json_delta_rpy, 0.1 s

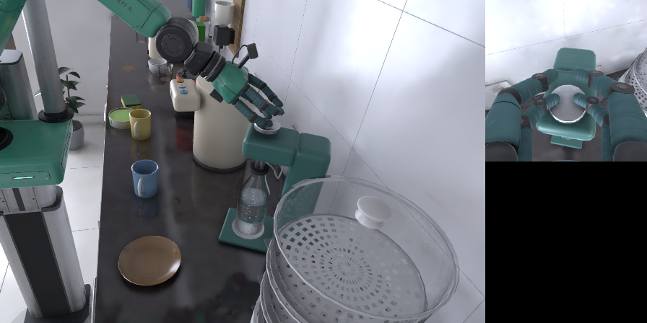R 260 652 1261, 25 81 -53, 96 -29 0, 17, tips 18 -17 147, 18 16 146, -18 17 147, -18 -17 147. Camera 901 359 1622, -76 29 -58, 27 96 12

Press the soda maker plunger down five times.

{"arm": {"position": {"x": 0.1, "y": -0.4, "z": 0.6}, "middle": {"middle_x": 0.0, "middle_y": 1.0, "middle_z": 0.1}}}
